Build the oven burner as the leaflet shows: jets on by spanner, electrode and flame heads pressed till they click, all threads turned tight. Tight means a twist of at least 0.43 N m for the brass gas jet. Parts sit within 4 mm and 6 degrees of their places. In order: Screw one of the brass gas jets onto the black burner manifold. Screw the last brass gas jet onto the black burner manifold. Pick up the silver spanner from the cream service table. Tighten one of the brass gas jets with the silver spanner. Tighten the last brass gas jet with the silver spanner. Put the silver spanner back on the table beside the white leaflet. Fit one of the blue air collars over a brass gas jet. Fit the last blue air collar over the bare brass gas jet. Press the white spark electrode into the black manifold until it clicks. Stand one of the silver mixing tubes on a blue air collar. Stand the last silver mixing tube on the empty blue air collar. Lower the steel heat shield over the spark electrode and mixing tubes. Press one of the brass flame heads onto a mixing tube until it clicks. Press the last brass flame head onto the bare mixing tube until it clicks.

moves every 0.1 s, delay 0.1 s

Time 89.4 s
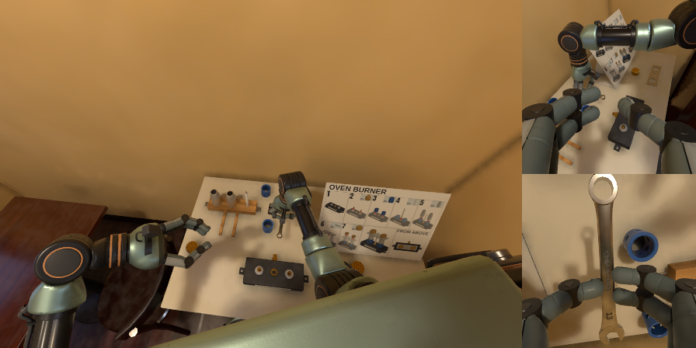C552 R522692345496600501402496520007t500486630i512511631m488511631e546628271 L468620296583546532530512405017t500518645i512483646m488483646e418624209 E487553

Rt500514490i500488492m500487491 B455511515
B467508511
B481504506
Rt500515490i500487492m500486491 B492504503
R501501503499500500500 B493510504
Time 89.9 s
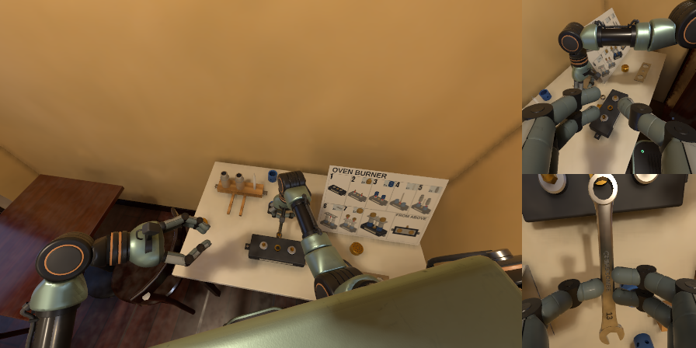C552 R522692346496600502402496520007t500486630i512511631m488511631e545628270 L468620297583546532530512405017t500518645i512483646m488483646e418625207 E487553

Rt500516489i500486491m500485490 B485522508
B476533512
B468543515
B463550517
B461552518
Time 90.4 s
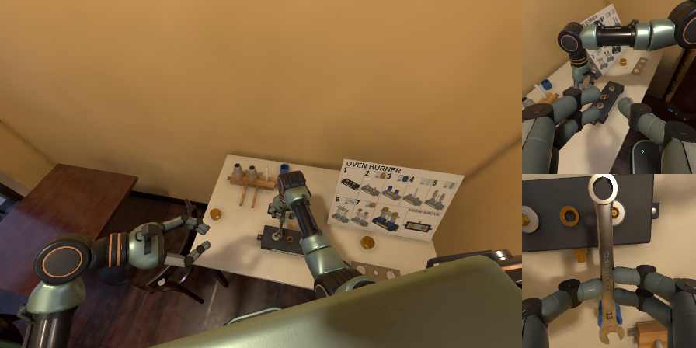C553 R521693344496600500402496520007t500487630i512511631m488511631e546628268 L467620295582547532530511405017t500518645i512483646m488483646e418624205 E487553

B461552518
B465547517
B469542515
B477532512
B485521507
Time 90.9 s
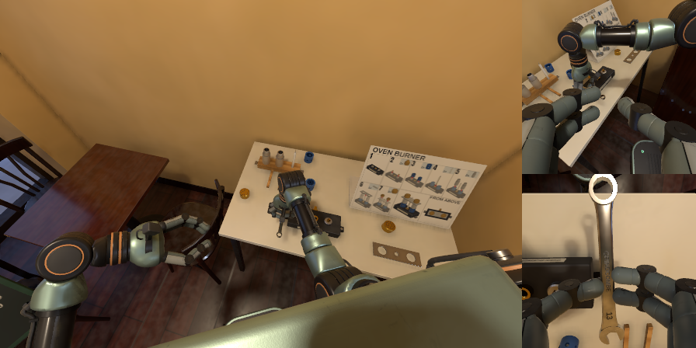C552 R523692346497600501402497520007t500487630i512511631m488511631e546628270 L468620297583546532530511405017t500518645i512483646m488483646e420625206 E487553

hold
R504501502
hold
hold
hold
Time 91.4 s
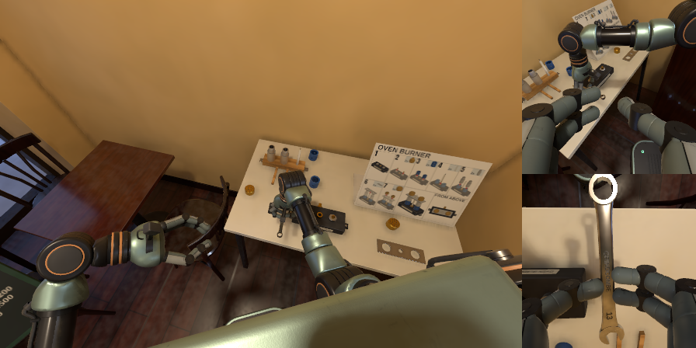C553 R522693345496600501402496520007t500487630i512511631m488511631e545628268 L468620296583547532530511405017t500518645i512483646m488483646e418625204 E487553

hold
hold
hold
hold
hold
